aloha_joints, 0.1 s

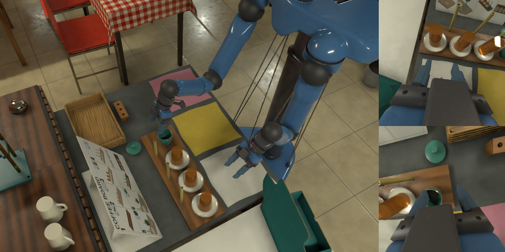R joints -18 31 94 -5 -108 15, 626 -65 903, 31 0 -95, 0 -100 0, 72. L joints 21 -2 145 14 -102 -13, 460 304 952, 67 0 -74, 0 -100 0, 51. Torso joints 588. Base. Camera 949 785 2130, -30 -51 -81, -88 47 3
[0.366, -0.035, 2.523, 0.247, -1.779, -0.221, 0.54, -0.306, 0.545, 1.646, -0.096, -1.888, 0.260, 0.76, 0.588, 0.000, 0.000, 0.000]

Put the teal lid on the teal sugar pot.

[0.367, -0.035, 2.522, 0.247, -1.779, -0.221, 0.54, -0.284, 0.607, 1.518, -0.087, -1.821, 0.248, 0.71, 0.588, 0.000, 0.000, 0.000]
